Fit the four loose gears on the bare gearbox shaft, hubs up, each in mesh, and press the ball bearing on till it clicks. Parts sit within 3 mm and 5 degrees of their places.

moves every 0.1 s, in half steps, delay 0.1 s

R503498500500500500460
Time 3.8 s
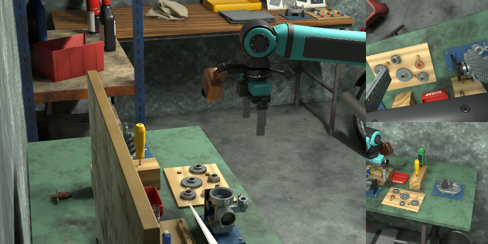C523 R549655617500600500521500402110

R496504508500510500460
R486512518500524500460
R474524532500542500460
R466534544500556500476
R459540552500564500500
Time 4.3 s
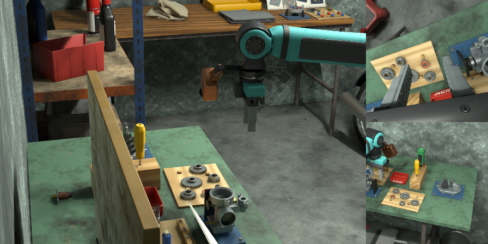C523 R546658621500600500507500400042

R455542557501570502500
R454544558501572502500
R454544558501572502500
R455544557500572500500
R457546556500572500500
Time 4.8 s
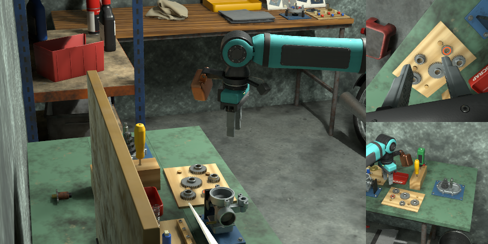C523 R537667632500600500459500409042

R459552554502572499500
R462558549503572500500
R467566543503572500500
R473570533501572502500
R481576525500570500500
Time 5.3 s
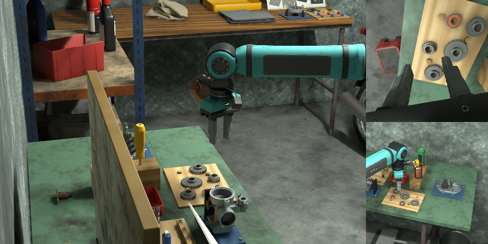C523 R528679643500600500419500441042

R487580515500566500500
R494574509500550500500
R498562504501530502500
R501544502
hold
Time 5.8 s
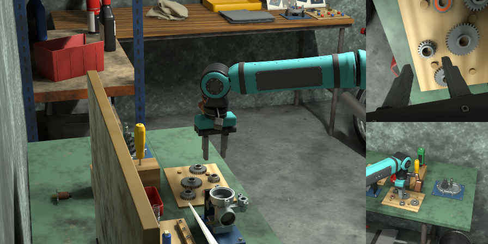C523 R526694646500600500403500474042

hold
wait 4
R503496498
R503494498
hold
hold
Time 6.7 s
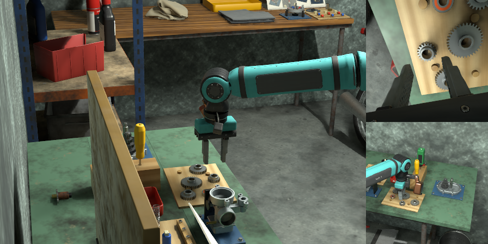C523 R526696646500600500403500475042

hold
R503516498
R503536498
R503554498
R502558499
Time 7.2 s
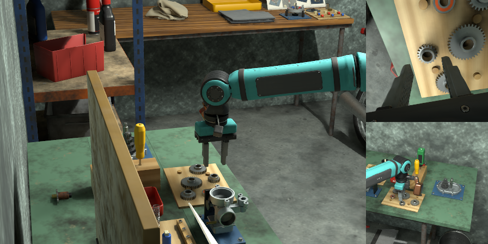C523 R526699645500600500403500475042

R502550499
R502536499
R502520499500500500500
hold
hold
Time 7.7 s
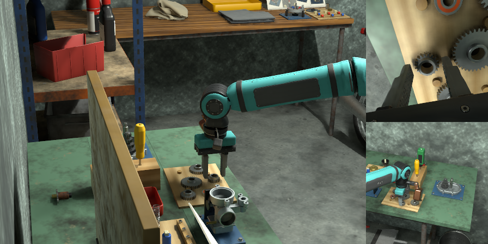C523 R526708645500600500403500475042

R503498498500500500460
R503496498500500500460
R502496499500500500469
hold
R502494499
R503478498
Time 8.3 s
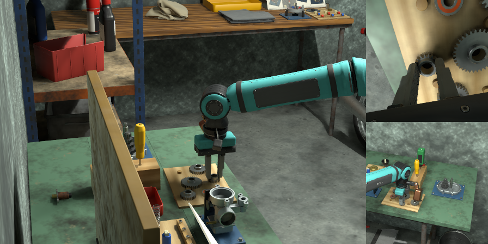C523 R526708645500600500403500475024

R503458498
R502426499
R502400499
R502384499
R503384500
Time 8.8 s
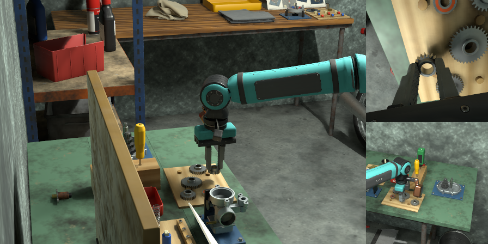C523 R526699645500600500403500475024

R502402499
R502426499
R503454498
hold
hold
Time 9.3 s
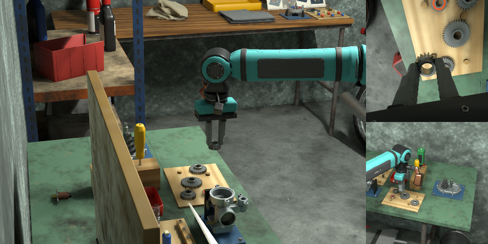C523 R526681645500600500403500475024

hold
hold
B501500500
B508496500
R502498499 B521489500
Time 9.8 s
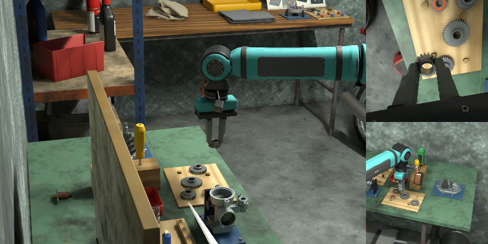C523 R526680645500600500403500475024

B534482500
B543478500
B547476500
B545477500
B537481500
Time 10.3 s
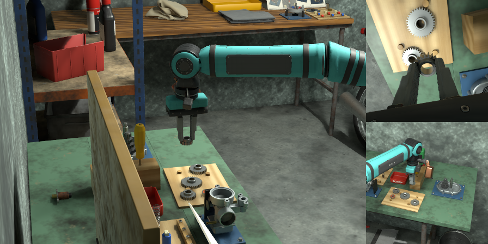C523 R503681651500600500403500475024

B525487500
B511495500
hold
hold
hold
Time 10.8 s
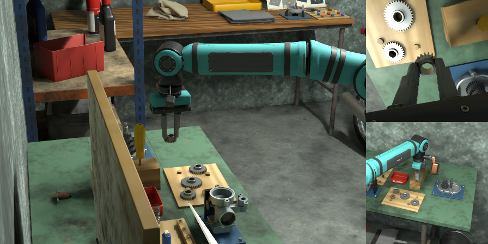C523 R494680654500600500403500475024

hold
R491492512
R478484527
R455476550500504500500
R437470569500508500500
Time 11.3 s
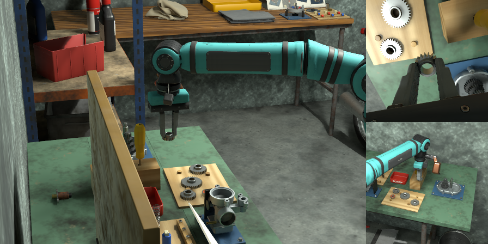C523 R492679656500600500403500475024

R425464583500510500500
R419460592500510500500
R416458594501512502500
R415458596501512502500
R413460597501512502500
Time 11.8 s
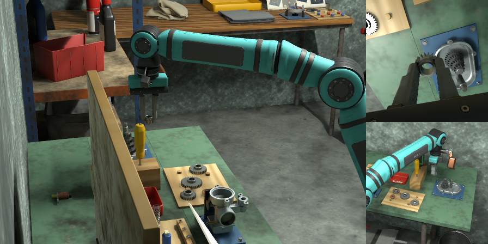C523 R476672674500600500402500481024

R415464596500512500500
R422482590500512500500
R433504577500510500500
R455522552
R475530529
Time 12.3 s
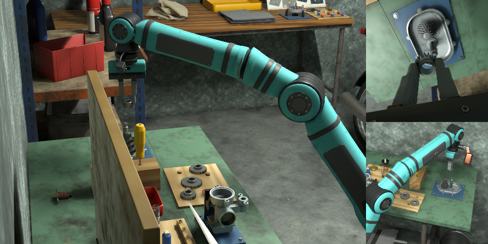C523 R459669692500600500401500489024

R491524512
hold
hold
hold
hold
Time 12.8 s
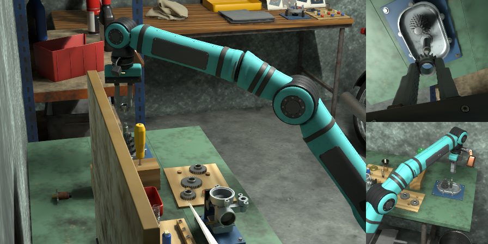C523 R457673694500600500401500490024

hold
R502514499
R502534499
R502552499
R504558499
R504548499
